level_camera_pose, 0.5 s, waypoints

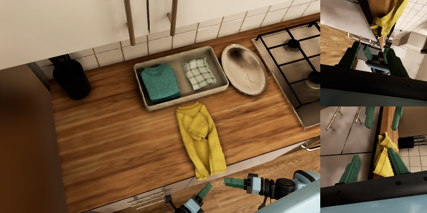R 279 1040 146, -94 29 19, -29 -96 6, 56. L 188 1035 117, 68 25 69, 18 -97 18, 56. Base. Camera 1944, 0 91 42, 100 -1 0
R570760286406529519471404506056 L547759279568525569518403518056 B500500500

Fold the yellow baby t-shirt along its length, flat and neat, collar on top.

R564761298412543518457410509056 L546759291569525568517403518056
